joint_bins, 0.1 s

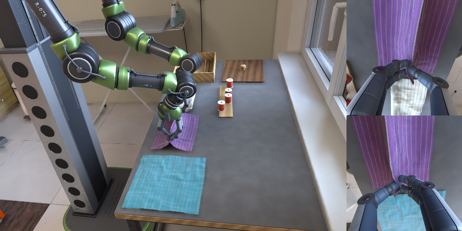R joints -20 9 64 13 -109 20, 407 -77 52, 3 0 -100, 100 1 3, 0, tips 0 -17 143, 12 -4 144, -12 -5 144. L joints -17 7 66 11 -110 18, 403 105 51, 3 0 -100, -100 -1 -3, 0, tips 0 14 143, 12 2 144, -12 1 145. Torso joints 757. Base. Camera 649 -923 729, -22 80 -55, 97 19 -11

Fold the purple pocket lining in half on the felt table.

124 113 154 129 126 135 0 128 128 128 128 128 128 128 128 128 125 115 152 130 125 134 0 128 128 128 128 128 128 128 128 128 128 128 128 128
